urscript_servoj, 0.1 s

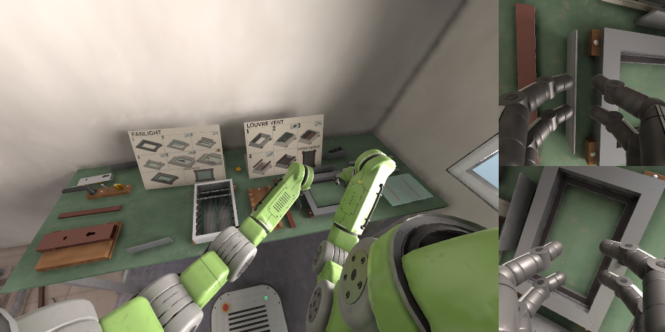R joints 40 -9 47 91 131 133 -111, 437 -501 140, 30 -25 -92, -90 -39 -19, 36, tips 18 -26 147, 18 26 147, -18 26 147, -18 -26 147. L joints -53 26 34 42 148 89 -60, 496 -312 79, 34 -29 -89, 0 -95 31, 18, tips 18 17 147, 18 -17 147, -18 -17 147, -18 17 146. Torso joints 749. Base. Camera 109 -17 742, 64 -12 -76, -18 -98 0
servoj([0.7059, -0.1612, 0.8289, 1.5803, 2.2874, 2.3248, -1.9404]) # right
rq_move(183) # right
set_thumb([0.018, -0.026, 0.147]) # right
set_index([0.018, 0.026, 0.147]) # right
set_middle([-0.018, 0.026, 0.147]) # right
set_ring([-0.018, -0.026, 0.147]) # right
servoj([-0.9233, 0.4569, 0.5860, 0.7267, 2.5816, 1.5616, -1.0480]) # left
rq_move(219) # left
set_thumb([0.018, 0.017, 0.147]) # left
set_index([0.018, -0.017, 0.147]) # left
set_middle([-0.018, -0.017, 0.147]) # left
set_ring([-0.018, 0.017, 0.146]) # left
set_torso([0.749])
set_base([0.000, 0.000, 0.0000])

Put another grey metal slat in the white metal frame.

servoj([-0.9229, 0.4602, 0.5631, 0.7212, 2.5939, 1.5287, -1.0325]) # left
set_ring([-0.018, 0.018, 0.146]) # left
